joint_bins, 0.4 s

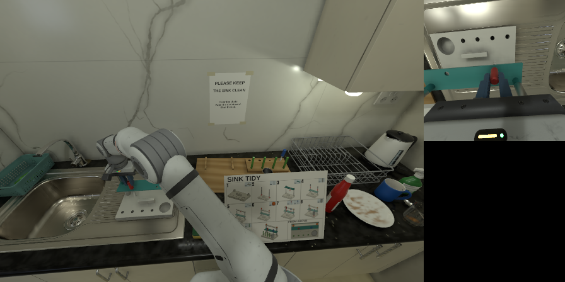R joints -47 49 70 -1 61 48, 521 488 1025, 2 -1 -100, 1 100 -1, 16. Torso joints 589. Base. Camera 10 143 1634, 79 -6 -61, -8 -100 0

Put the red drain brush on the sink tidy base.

128 129 128 128 127 128 66 128 128 128 128
